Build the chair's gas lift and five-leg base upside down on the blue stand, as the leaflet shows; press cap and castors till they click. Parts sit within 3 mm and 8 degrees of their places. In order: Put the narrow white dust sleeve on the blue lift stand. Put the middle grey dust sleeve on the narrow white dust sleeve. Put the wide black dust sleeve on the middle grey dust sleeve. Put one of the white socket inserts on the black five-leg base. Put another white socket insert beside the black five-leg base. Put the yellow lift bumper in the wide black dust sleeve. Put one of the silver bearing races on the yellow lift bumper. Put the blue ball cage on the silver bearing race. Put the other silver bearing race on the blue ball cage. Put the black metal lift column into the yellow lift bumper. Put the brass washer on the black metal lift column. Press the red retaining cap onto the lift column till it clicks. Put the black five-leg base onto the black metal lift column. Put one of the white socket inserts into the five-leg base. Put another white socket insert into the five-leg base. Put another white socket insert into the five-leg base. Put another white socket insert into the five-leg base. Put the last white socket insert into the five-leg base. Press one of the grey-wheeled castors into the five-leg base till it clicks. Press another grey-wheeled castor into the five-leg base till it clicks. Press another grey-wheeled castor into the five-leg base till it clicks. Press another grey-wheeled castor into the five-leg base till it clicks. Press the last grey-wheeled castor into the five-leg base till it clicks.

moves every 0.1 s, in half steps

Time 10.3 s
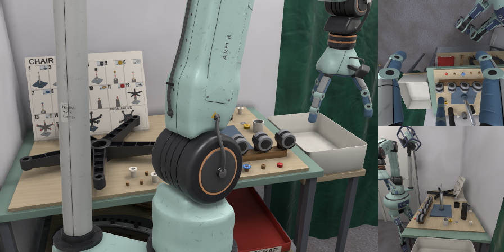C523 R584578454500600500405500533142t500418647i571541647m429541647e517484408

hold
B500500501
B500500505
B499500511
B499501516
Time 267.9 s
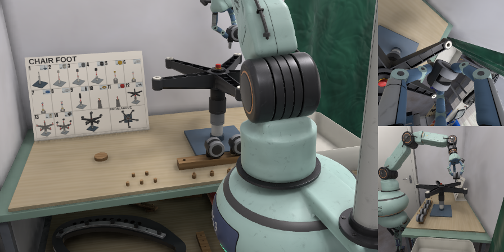C523 R537550574536591521589460520045t500471646i528515646m472515646e524482473

R544498583502500500500
R538502572
R530508558502502500500
R518520538
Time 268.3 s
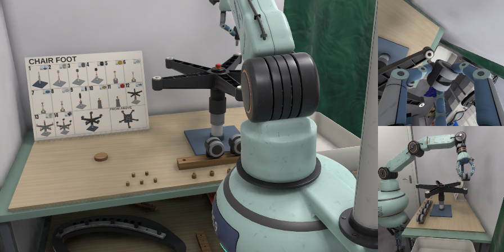C523 R545552589535591521590461519045t500472646i528516646m472515646e529501488

R509528518t500518493m527487487
R501514504
R500504500
hold
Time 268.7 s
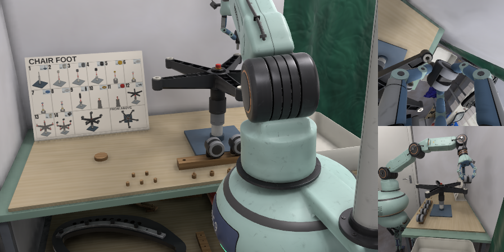C523 R545555590535591521590461519045t500472646i528516646m472515646e530504490

hold
R498500500500498498500
R496504501501498494500
R496508501501498494500
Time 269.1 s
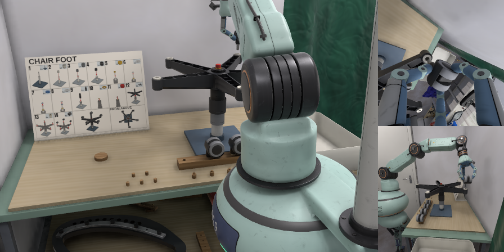C523 R545556590538590522589458520045t500472646i528516646m472515646e529504490

R498510500
R500510500500500498500
R500510500
R500510500
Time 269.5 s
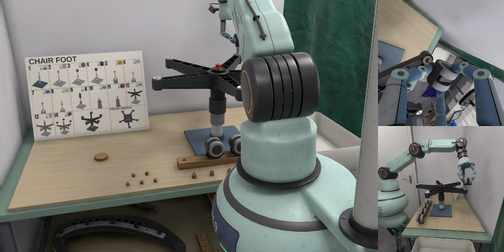C523 R545558590539590522588457520045t500472646i528516646m472515646e529504490

R500510500
R500510500
R500510500
R498510500
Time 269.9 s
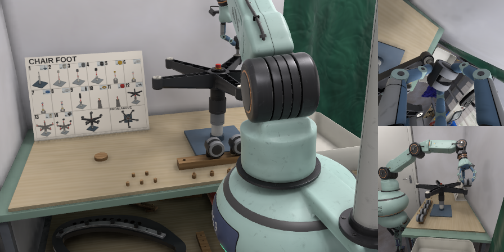C523 R545560590539590522588457520045t500472646i528516646m472515646e528504490

R498510500
R500508500i474487488m528488487
R500508500
R500510500
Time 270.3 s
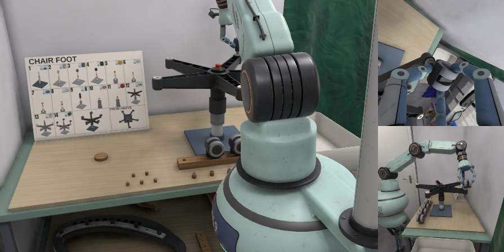C523 R545563590539590522588457520045t500472646i528515646m472515646e528504490

R500510500
R500510500
R500510500
R500508500
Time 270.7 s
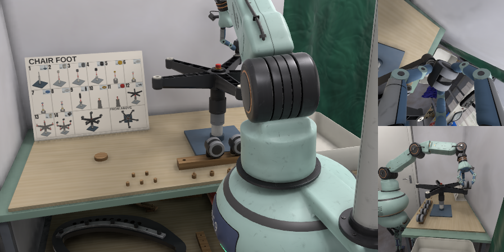C523 R545565590539590522588457520045t500472645i528515646m473516646e528504490

hold
Rt500517493i472488487
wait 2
R500506500t500524489i464483479m535481479
R500510500t500526487i462482476m537479477
R500514500i461481476m537479476
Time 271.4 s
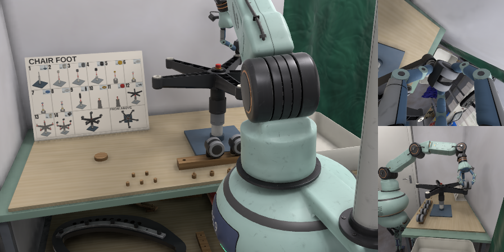C523 R545565590539590522588457520044t500474645i528516646m473516646e528504490

R500518500
R500522500m537478476
R500524500t500523489i461480475
R500528500t500525487i463478477m536477477
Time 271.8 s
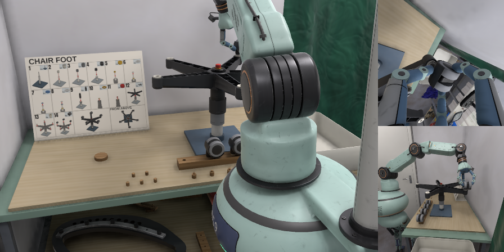C523 R545566590539589523588457520044t500475644i529517646m473518645e528504490

R502532500
R502532500
hold
R504528503t500521489
hold
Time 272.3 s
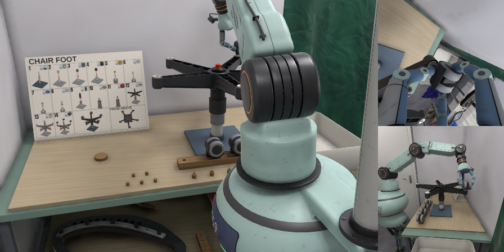C523 R544567590540589523588456519042t500478643i529516646m474519645e528504490

hold
R504512503
R504498503
R504494503
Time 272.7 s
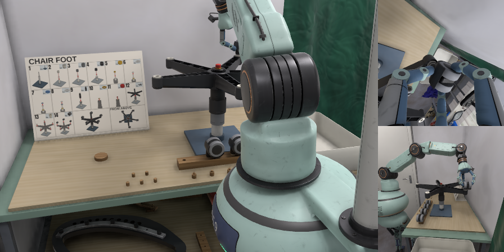C523 R544566590539589522588457520042t500476643i528514646m473517645e528504490

Rt500517492i471485485m529482485
R502498500t500507498i490496497m511495497
Rt500500499i501502500m500502500
Rt500499499i503503500m498503500
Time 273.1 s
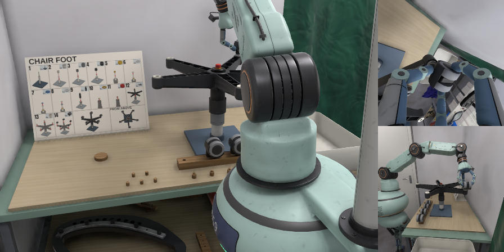C523 R545566590539590522588457520046t500474644i530515646m471518646e528504490

Rt500497499i504503500m497503500
hold
Rm499502500
Ri500500499
R500496500i499500500
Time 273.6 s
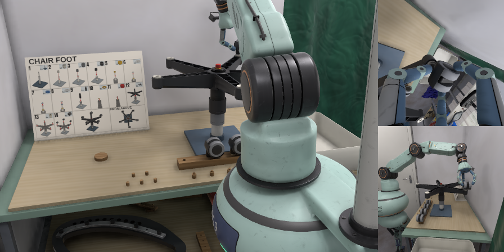C523 R545566590539590522588457520053t500471643i533517646m469520646e528504490

R500476500t500497501m500499500
R498458498t500494502i500501500m499499500
R494452489t500493503i501501501
R490456478498500500500t500494502
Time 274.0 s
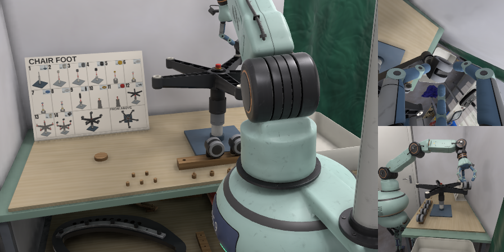C523 R544558589539590522588457520056t500466645i532518646m468519646e528502488

R479474458
R469492437498500502500i500501500m499500501
R462504418496502501500
R460512407496502501500t500499501
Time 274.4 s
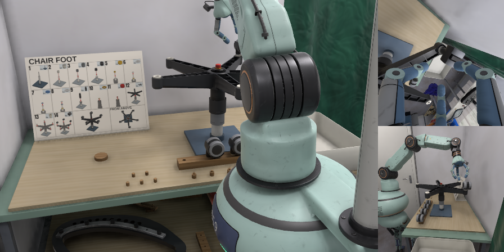C523 R538555576538590520588458521059t500463646i533519647m467519647e525487477

R459514401
R459514399495502503500t500499500
R459514399
R457518401495502503500
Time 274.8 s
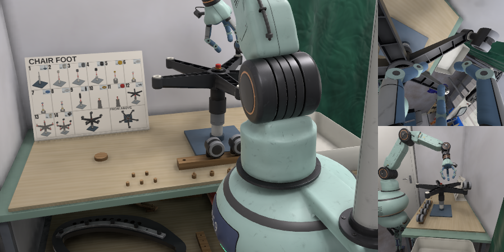C523 R529558554537591519589459521060t500462647i533519647m467519647e521473461

R457522403493502503500
R456524405
R454528404494502501500
R456530405
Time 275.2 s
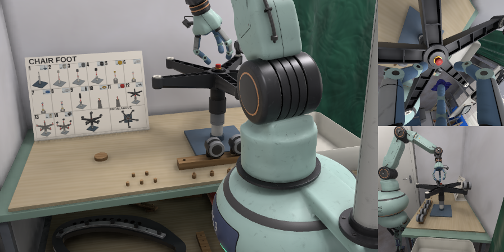C523 R519563532537592516590461521060t500462646i533519647m467519647e518466447

R464534404496502501500
R471538403
R483544405497500504500
R492554407497500506500
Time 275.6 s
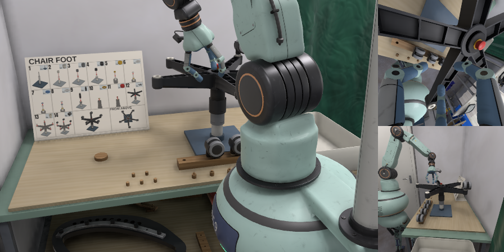C523 R513572511536592514590462521060t500462646i533519647m467519647e517462436

R500568419
R506582434496500501500
R511592451492500499500
R510600465492500497500
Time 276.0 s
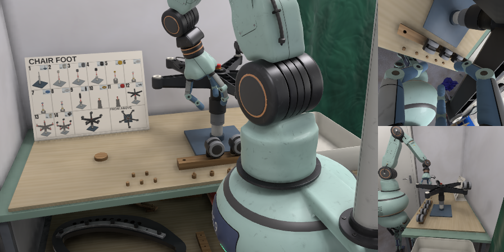C523 R515589495535593512590463522060t500462646i533519647m467519647e514463437

R508598479492500497500
R504592491492500497500
R498578502492502499500
R490560512492502501500
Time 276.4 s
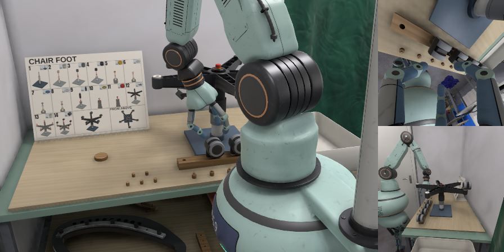C523 R515609492538592506589462524060t500462646i533519647m467519647e506473452

R479534525493502503500
R474512532495504505500
R483508527497504506500
R494512519499502504500
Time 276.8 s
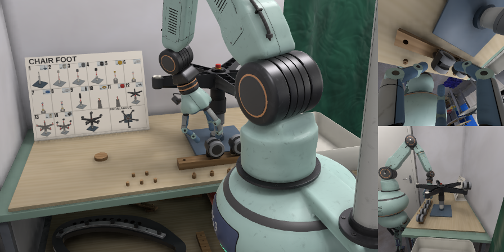C523 R511614498536593501591465523060t500462646i533519647m467519647e503479459

R498510510
hold
R500500500
hold
hold
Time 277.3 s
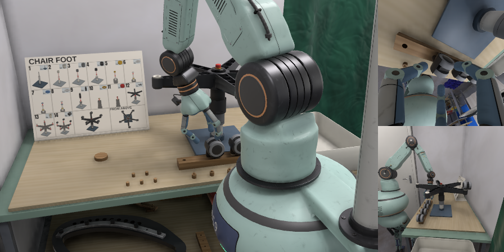C523 R511616499535594501591466523060t500462646i533519647m467519647e503480460

R504510501500502500500
R508522501
R510528502500502500500
R510528500
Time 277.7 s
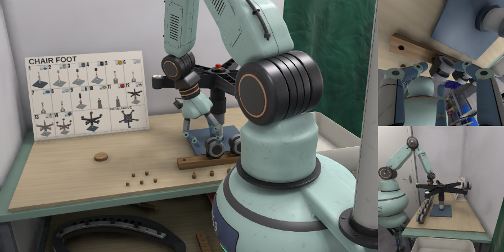C523 R512620499535594500591466522060t500462646i533519647m467519647e503482463

R508526499
R506522499
R506518499
R506512501
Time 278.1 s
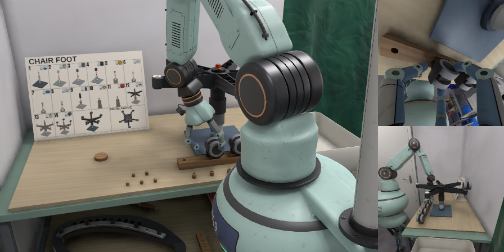C523 R514625499535594500591466521060t500462646i533519647m467519647e502485466

hold
R500502500
Rt500504500i496498500m505497500
hold
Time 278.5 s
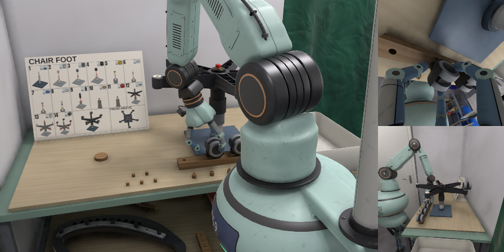C523 R514625499535594500591466521057t500464646i532518647m469518647e502486467

Rt500504500i496498500
Rt500504500i496498500
Rt500504500i500501500m500500499
Rt500504500i500501500
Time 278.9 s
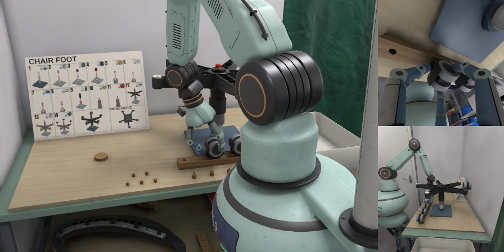C523 R514625499535594500591466521051t500469646i530517647m470517647e502486467

Rt500504501
Rt500504500
Rt500503499i495497499m504498499
Rt500510496i485491495m515491495
Rt500518492i475485489m525486489
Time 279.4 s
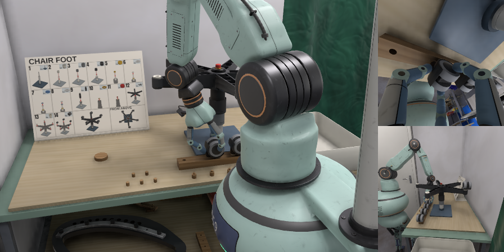C523 R514625499535594500592466521048t500471646i529517647m471516646e502486467

Rt500521491i473484487m527485487
Ri474486487
Rm525487488
hold
hold
